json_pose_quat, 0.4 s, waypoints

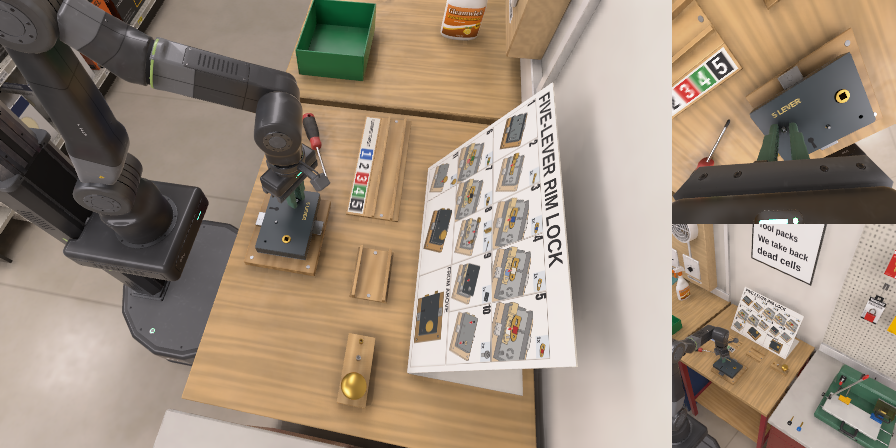R 489 19 957, 0 0 -100, -45 -89 0, 14. Base. Camera 681 -398 1672, -12 46 -88, 98 18 -4
{"arm": {"position": [0.489, 0.019, 0.957], "rotation": [0.001, 0.972, -0.234, 0.000], "gripper": 0.014}, "base": [0.000, 0.000, 0.000]}

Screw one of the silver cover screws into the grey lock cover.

{"arm": {"rotation": [0.002, 1.000, -0.021, 0.000], "gripper": 0.000}}
